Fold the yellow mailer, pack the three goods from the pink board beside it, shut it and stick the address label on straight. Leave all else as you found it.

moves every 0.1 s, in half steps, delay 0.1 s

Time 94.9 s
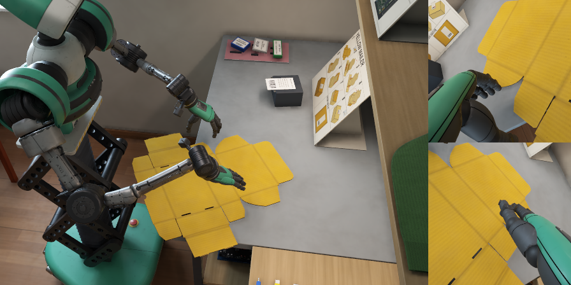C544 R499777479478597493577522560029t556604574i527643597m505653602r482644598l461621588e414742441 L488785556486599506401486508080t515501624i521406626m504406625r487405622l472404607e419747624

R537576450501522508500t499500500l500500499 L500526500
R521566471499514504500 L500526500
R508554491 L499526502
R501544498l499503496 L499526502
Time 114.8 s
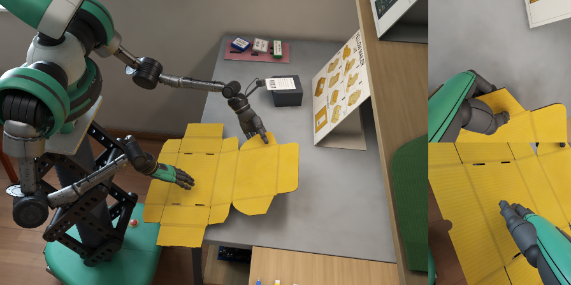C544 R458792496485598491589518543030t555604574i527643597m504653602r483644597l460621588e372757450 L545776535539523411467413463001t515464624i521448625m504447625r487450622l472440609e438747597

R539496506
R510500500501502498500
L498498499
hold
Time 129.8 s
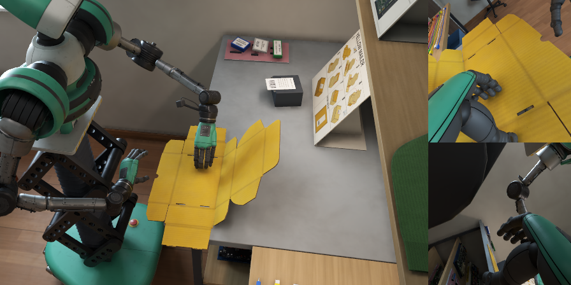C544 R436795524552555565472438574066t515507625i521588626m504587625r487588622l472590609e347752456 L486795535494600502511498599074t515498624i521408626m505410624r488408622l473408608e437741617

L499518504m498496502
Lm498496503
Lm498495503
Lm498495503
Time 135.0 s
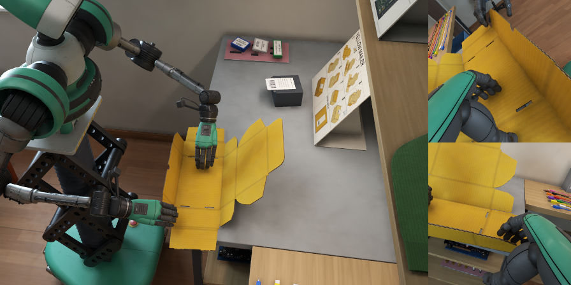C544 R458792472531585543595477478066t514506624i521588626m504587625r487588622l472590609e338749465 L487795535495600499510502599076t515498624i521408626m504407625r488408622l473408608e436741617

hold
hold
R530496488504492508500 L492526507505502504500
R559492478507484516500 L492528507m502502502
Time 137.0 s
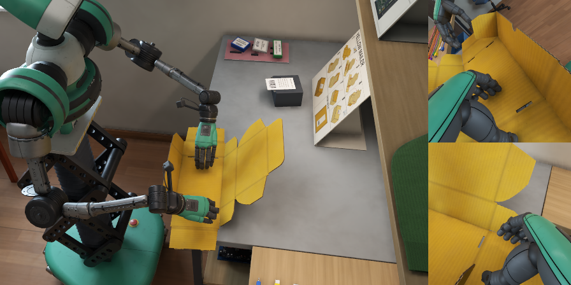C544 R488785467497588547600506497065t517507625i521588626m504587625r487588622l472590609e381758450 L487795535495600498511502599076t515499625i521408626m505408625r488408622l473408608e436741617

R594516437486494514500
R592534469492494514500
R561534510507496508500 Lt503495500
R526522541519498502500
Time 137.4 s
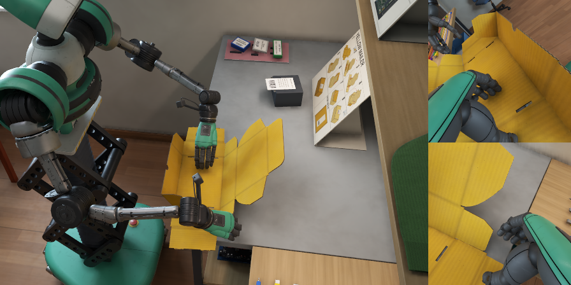C544 R505789456485590540599516501066t515507625i521588626m504587625r487588622l472590609e403750444 L487795535495600498511503599076t515499624i521408626m505408625r488408622l473408608e436741617

R490506551520500501500
R471490543512502497500 L492530507506500505500m499504502
R453478536
R444476537503502497500 Lt502494501
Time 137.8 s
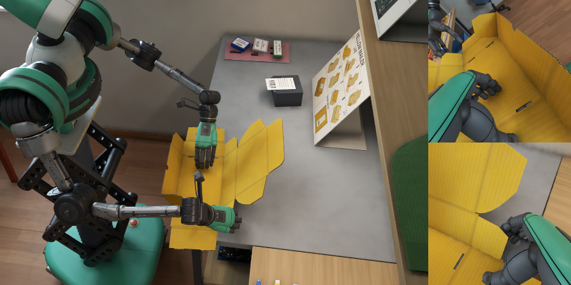C544 R502788465486586550599515502066t515507625i520588626m504587625r487588622l472590609e404752448 L487795535495600498511503599076t515499624i521408626m504408625r488408622l473408608e436741617

R450482550501502496500i501498500 L494530508
R464492561501504493500
R479500571501504493500 Lt503493501
R493508576499504492500
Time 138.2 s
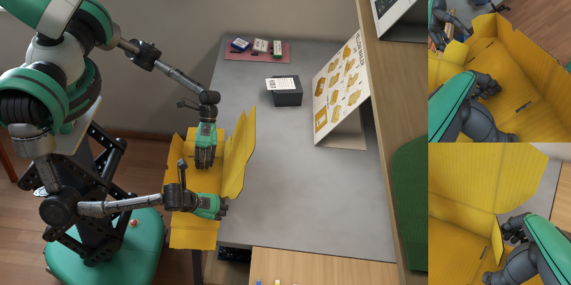C544 R493785475492586550599510499066t515507625i520587625m504587625r487588622l472590609e392756450 L487795535495600498511503599076t515499624i521408626m504408625r488408622l473408608e436741617

R512522574501502493500 Lt503493501m500504501
R528532564501502493500i502499500
R527526537 Lt503493501
R513512516i501501500
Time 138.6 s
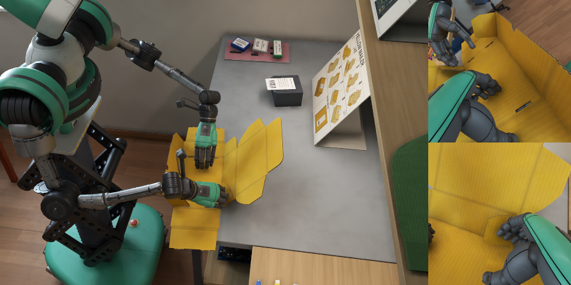C544 R496789488497586550600505497065t515507625i522586625m504587625r487588622l472590609e390759456 L487795535495600498511502599076t514499624i521408626m504407625r488408622l473408608e436741617

Ri499501500 Lt503493501m500505502
hold
Ri499501500 Lt503492501
hold
Ri500502500 Lt504492501m500506502
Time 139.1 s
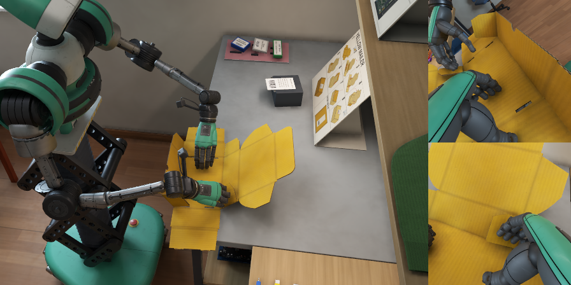C544 R496789489498586550600505497065t515507625i521586625m504587625r487588622l472590609e390759458 L487795535495600498511502599076t515499624i521408626m504407625r488408622l473408608e436741617

R504504498
hold
hold
hold
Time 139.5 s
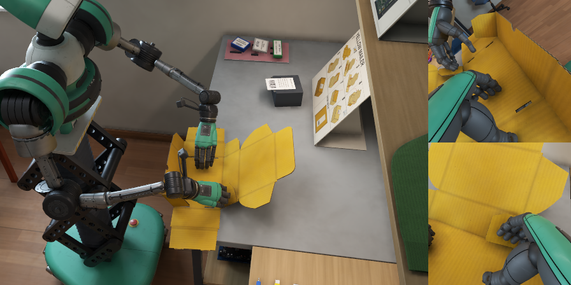C544 R496789489497586550600505497065t515507625i521587625m504587625r487588622l472590609e390759458 L487795535495600498511502599076t515499625i521408626m504407625r488408622l473408608e436741617

R503502471
R501502442i499502500
R498500416e494492469 Lt504492500m500507501
R497496411496500502500
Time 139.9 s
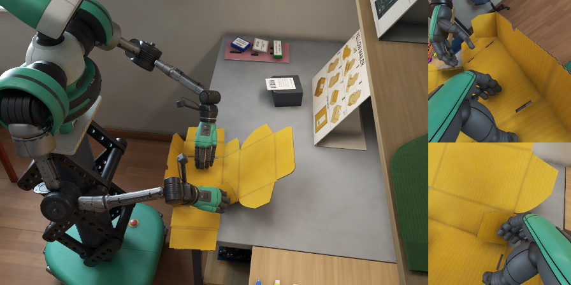C544 R496789482497586550600505497066t515507625i521588625m504587625r487588622l472590609e390758455 L487795535495600498511502599076t515498625i521408626m504407625r488408622l473408608e436741617

R493478400477498510500i500499500
R491462396458494517500i501499500
R502472417444492525500 Lt504491501
R520500447442494528500 Lm500507502
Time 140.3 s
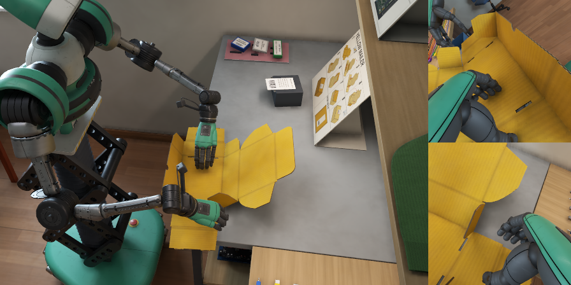C544 R493785461489594533599512498066t515507625i521588625m504587625r487588622l472590609e391754445 L487795535495600498511502599076t515499624i521408626m504407625r488408622l473408608e436741617

R536534475450496524500 Lt504491501
R540554491463498517500 L495528509m501507502
R527554501480498509500 L494522508
R512540502 L494516508
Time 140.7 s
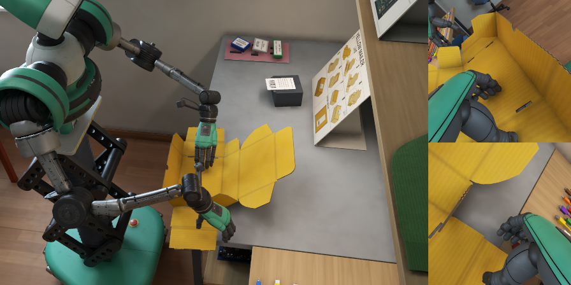C544 R499792455474597503596526495066t515507625i521588625m504587625r487588622l472590609e404749443 L487795535495600498511502599074t516497624i521408626m504407625r488408622l473408608e436741617

R499524502 L494514508
R489514501 Lt502496500m500508501
R472512503 Lt500499500m501509501
R459514503 L496516505t500501500
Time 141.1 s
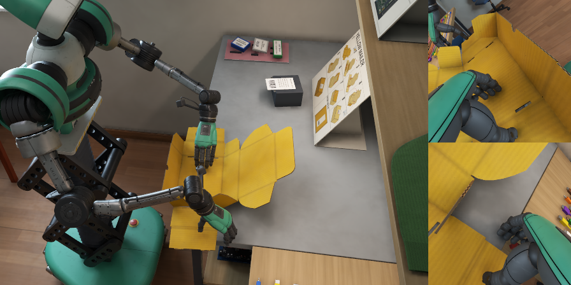C544 R499794455476597501597524494066t515507625i521589625m504587625r487588622l472590609e405749444 L486795535494600498511502599069t518492625i521408626m503407626r488408622l473408608e436741617

R442514505i500497500 Lt499502500m501509500
R438514504i500495500 Lt499503500
R453512504i500494501 Lt498504500
R478512502i500494501 Lt499504500
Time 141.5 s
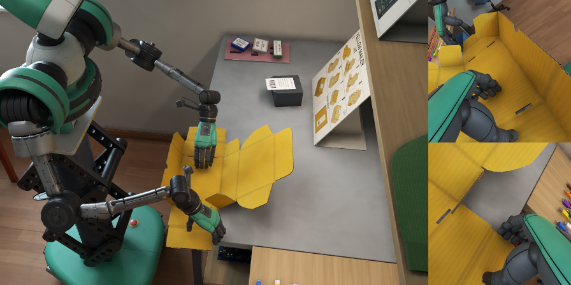C544 R489795455477597501597523494068t515507625i521590625m504588625r487588622l472590609e396751441 L486795535494600499511502599071t516495625i521408626m504410625r488408622l473408608e436741617

Lm500505501
Ri499493501 Lt500503500
Ri499493500m500498500 Lm500504501
R490512502i499492500 Lt500503500m500503501
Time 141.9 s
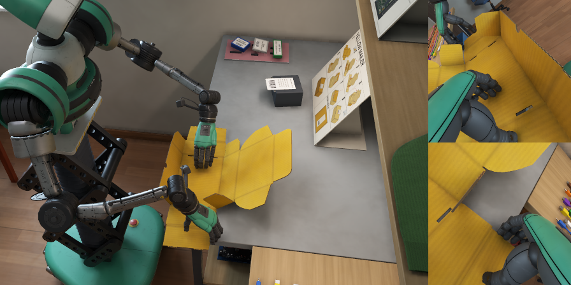C544 R488794455477597501597524494067t515507625i521590625m504588625r487588622l472590609e394751441 L486795535494600499511502599072t515497625i521408626m505411625r488408622l473408608e436741617

R486512502 Lt500503499
R483512502 Lm499502501
R483510502i500494501 Lm499501501
R486510502i501494501 Lt500499500m498500501
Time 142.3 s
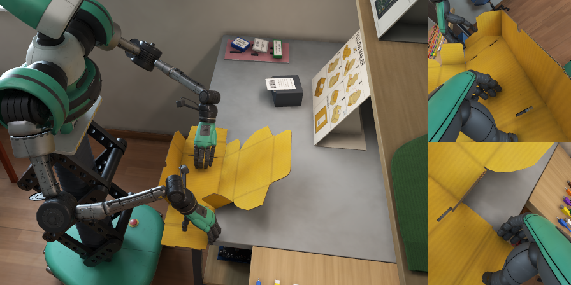C544 R487795456476597501597524494065t515507625i520587625m504587625r487588622l472590609e393752441 L486795535493600498511502599075t515500624i521408626m505411625r488408622l473408608e436741617

Rm501500501
Lm498499501
Lm498499501
Lm498498502
R495506503i500495500m500497500r500497500l500496500 Lt501498501
R496482502t500506500i500492500m500495500r500495500l500494500 L503516503506502502500m498497502
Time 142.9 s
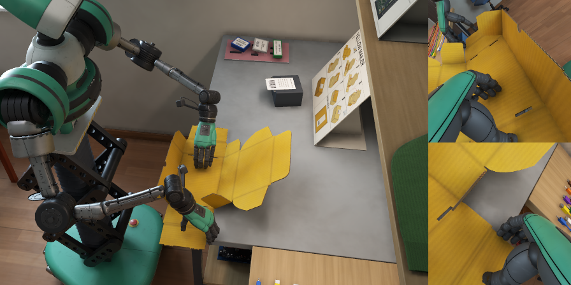C544 R486794456476597501597524494065t515507625i521587626m505587626r487588622l472590609e392752440 L486795535493600499511502599075t515499624i521408626m505411625r488408622l473408608e436741617

R500458503502498504500t500510500i500490500r500495500l500495500 L506518502509504502500
R502458507504490498500t500500499i500500499m500500499r500496500l500497500 L507520501510504500500t501498500m497496501
R500478513506478489500t500510499i500495499m500495499r500495500l500496500 L506524502510502500500
R490496522513458477500t501522496i500489498m500491498 L507524503510500500500t500500499m496494502
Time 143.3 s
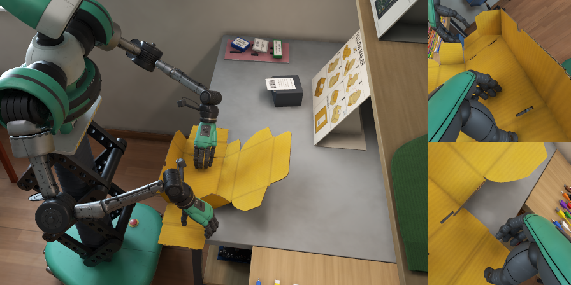C544 R485788457476597502597524499056t515512625i521581625m504584625r488582622l472583609e393751439 L486795535494600500515501599072t515497625i521408626m505412624r488408622l473408608e437741616

R485496532518442465500t500503500i500496500m500495500r500497500 Lt499501500m496493503
R473494537522428456500t500501500i500499500 Lm495493503
R466492536526424449500t499490501i500505501m500501501e416486476 Lm496493503
R457494532529430444500e415488488
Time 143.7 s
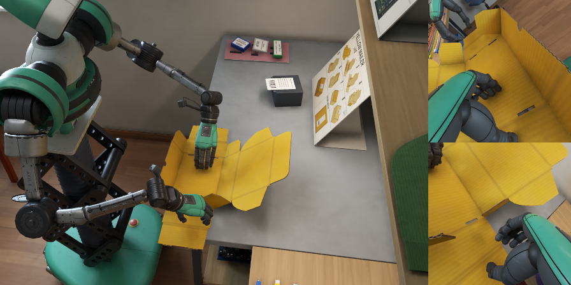C544 R482787463500600508591497541040t516521624i521575625m504578625r488578622l472580609e381749435 L487795535494600501515500599075t515498625i521408626m503409624r488408622l473408608e437741616

R452498525531442443500e418496506 Lm497495504
R445504515532466444500 Lm498496504
R433512503534490448500 L498524506m499498503
R411534493540512450500
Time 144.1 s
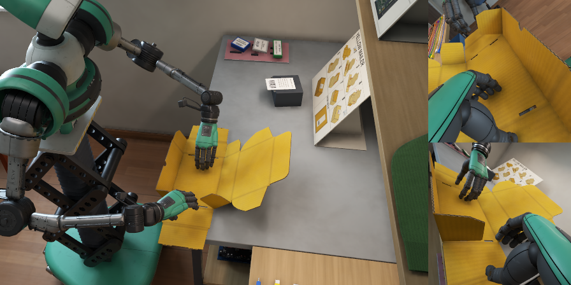C544 R472786469531589532563455563046t515517624i521578625m504578625r488578622l472580609e364748436 L487795535495600500515501599077t515498625i521408625m502404625r488408622l473408608e437741616

R397554484543526453500 L497526507510500503500m500501503
R424572480536526462500
R471574482525514472500 Lm501502503
R520552488514504486500 L498526506m502503502
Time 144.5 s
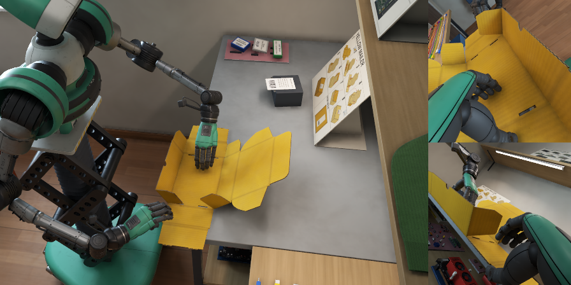C544 R456795467561565545552424539046t515517624i521578625m504578625r488578622l472580609e345753460 L487795535495600500515501599078t515498625i521408625m501404626r488408622l473408608e437741616

R547524492507500495500 Lm502504502
R553504494 Lm502505502
R547492496 Lm501505502
R528460500500498500500 Lm501505501
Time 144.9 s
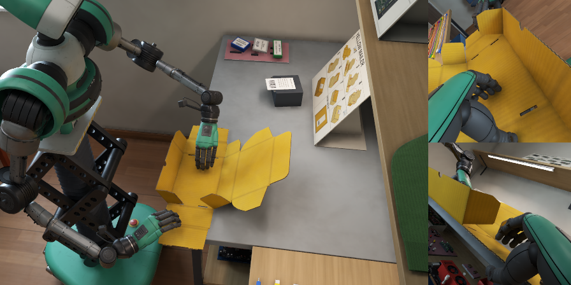C544 R465800465564560548548420536046t515517624i521578625m504578625r488578622l472580609e355757462 L488795534495600500515501599077t515498625i521408625m503405626r488408622l473408608e437741616

R513430503500496500500 Lm502506501
R509416508499484502500 Lm502507501
R516416515496472505500e509482435
R523420526492464507500t500500501 Lm502508502
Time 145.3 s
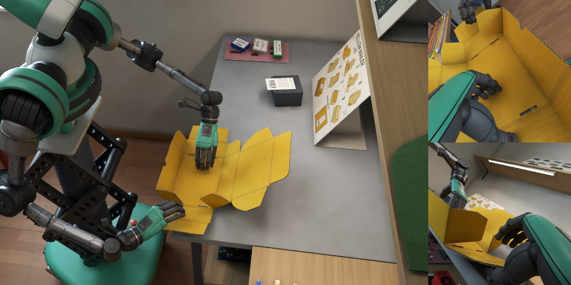C544 R467786466560560552546420539047t515516624i521578625m504578625r488578622l472580609e355756459 L488795534495600500514501599077t515498625i521408625m503405625r488408622l473408608e437741616

R526424534491462508500
R527430543491464508500t500503500 Lm502509502
R527434550492468507500t500505500
R525444558493474505500 Lm502509502
